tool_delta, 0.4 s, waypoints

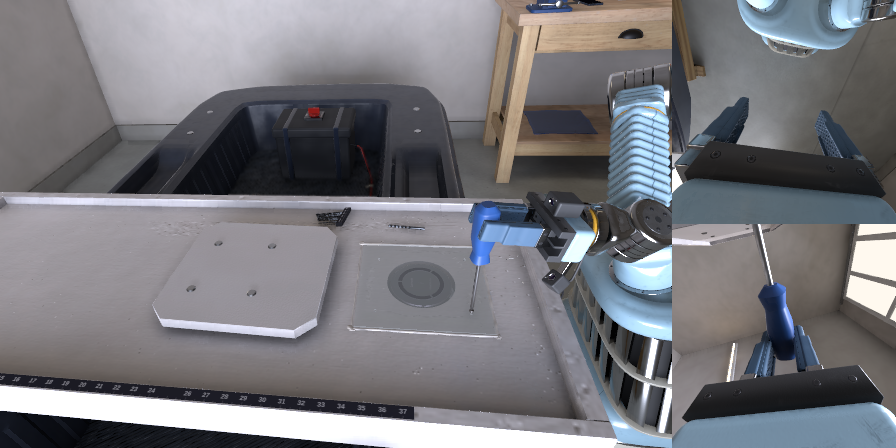R 174 343 458, -98 -19 -7, 7 0 -100, 29. L 799 337 517, 0 100 0, 99 0 -13, 94. Camera 1298, -4 59 81, 100 7 0

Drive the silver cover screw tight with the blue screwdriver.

R506499498539501492472 L500500500
